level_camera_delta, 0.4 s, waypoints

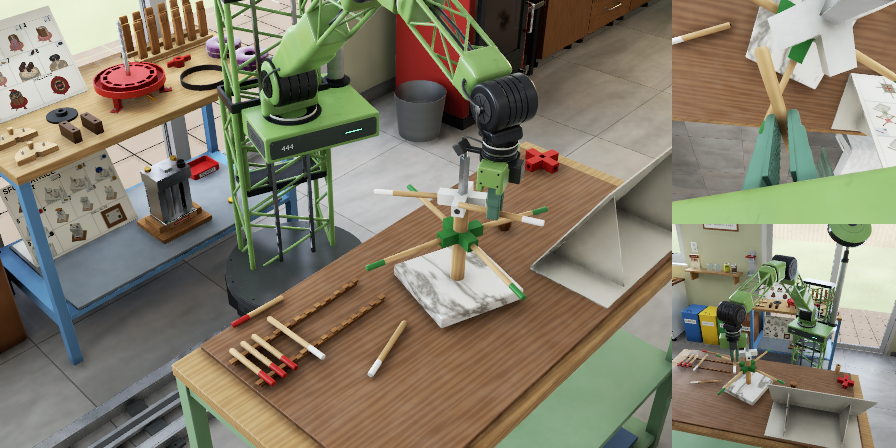R 267 896 1264, 0 100 -1, 43 0 90, 11. Base. Camera 1972, -2 58 81, 100 4 0

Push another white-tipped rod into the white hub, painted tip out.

R571516540500489500489 B500500500
